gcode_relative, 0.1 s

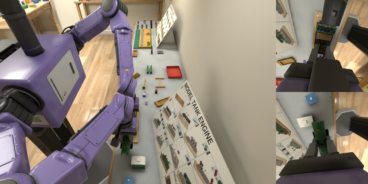R 387 -156 111, 0 0 -100, -100 -2 0, 32. L 384 -13 77, 0 1 -100, -100 -2 0, 28. Base. Camera 479 -485 701, -8 72 -69, 100 7 -3

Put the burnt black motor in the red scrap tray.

T1 G91 G1 X0.0 Y0.0 Z0.0 A0.0 B0.0 C0.0 S21.3
T2 G91 G1 X0.2 Y-0.8 Z-0.5
